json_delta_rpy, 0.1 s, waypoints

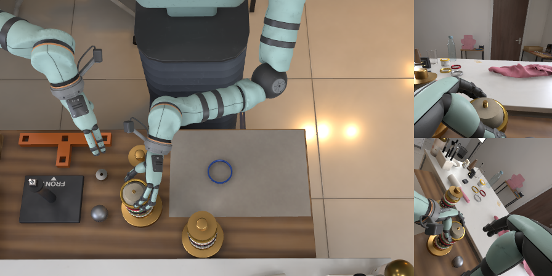R 445 -207 313, 0 0 -100, 94 34 0, 81, tips 13 -10 103, 18 89 104, 3 90 105. L 538 -141 150, 37 -65 -67, -91 -41 -10, 63, tips 13 -3 105, 18 -75 106, 3 -82 105. Base. Camera 848 33 1283, -37 0 -93, 1 100 0

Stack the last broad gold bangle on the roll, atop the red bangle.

{"right": {"position": {"x": 0.2, "y": -0.3, "z": -0.2}, "rotation": {"roll": -0.1, "pitch": -0.6, "yaw": 0.2}, "thumb": {"thumb_x": -0.1, "thumb_y": 0.1, "thumb_z": 0.0}, "index": {"index_x": 0.0, "index_y": -0.1, "index_z": 0.0}, "middle": {"middle_x": 0.0, "middle_y": -0.1, "middle_z": 0.0}}, "left": {"position": {"x": 0.2, "y": 0.0, "z": -10.8}, "grip": 0.76, "thumb": {"thumb_x": 0.0, "thumb_y": 1.0, "thumb_z": 0.0}, "index": {"index_x": 0.0, "index_y": -1.0, "index_z": 0.0}, "middle": {"middle_x": 0.0, "middle_y": -1.0, "middle_z": 0.0}}, "base": {"forward": 0.0, "left": 0.2, "turn_left": 0.1}}
